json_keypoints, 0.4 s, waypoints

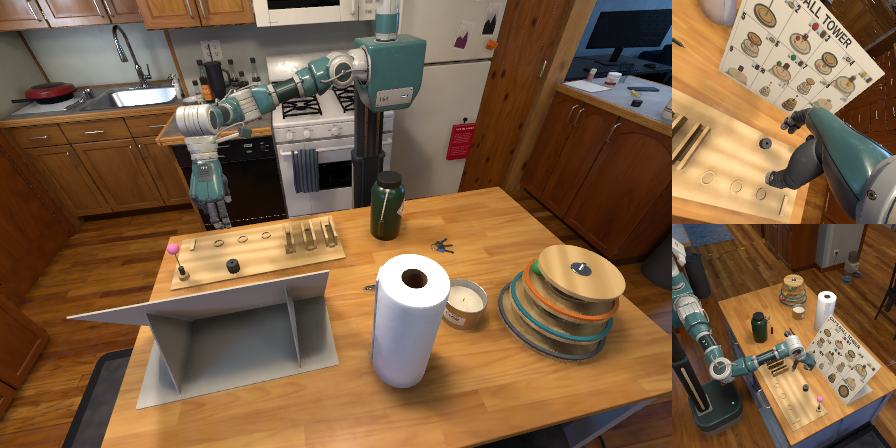R 443 -584 203, -23 3 -97, 96 -14 -23, 73, tips 15 5 125, 24 92 126, 6 94 126, -10 40 66, -22 39 59. Base. Camera 1129 -450 667, -75 17 -64, 25 97 -4
{"arm": {"points": [471.1, -587.6, 319.3, 398.5, -577.0, 213.5, 488.4, -590.0, 191.7], "thumb": [15.2, 4.5, 124.7], "index": [23.7, 92.2, 125.9], "middle": [6.4, 93.5, 125.6], "ring": [-9.8, 40.4, 65.7], "little": [-21.7, 39.2, 59.1]}, "base": [0.0, 0.0, 0.000]}

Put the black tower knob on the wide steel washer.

{"arm": {"points": [491.5, -597.9, 244.4, 422.7, -611.6, 140.0, 493.9, -597.6, 118.7], "thumb": [15.2, 10.0, 124.6], "index": [23.7, 82.4, 125.9], "middle": [6.4, 82.4, 125.6], "little": [-21.3, 39.7, 58.7]}, "base": [-0.1, 0.0, 0.000]}
